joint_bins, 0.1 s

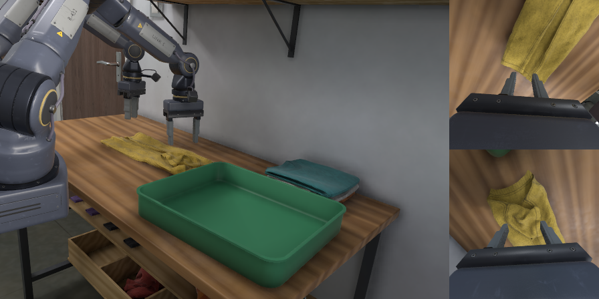R joints -50 65 -56 84 32 57 99, 527 -71 86, 2 -4 -100, -97 24 -3, 68. L joints 8 39 12 90 -32 59 -38, 509 224 101, -4 -1 -100, -85 -52 3, 33. Torso joints 507. Base. Camera -84 -913 392, 65 70 -30, 75 -66 8

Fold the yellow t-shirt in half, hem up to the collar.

122 126 129 131 124 127 123 152 127 130 126 123 130 130 135 77 128 128 128 128
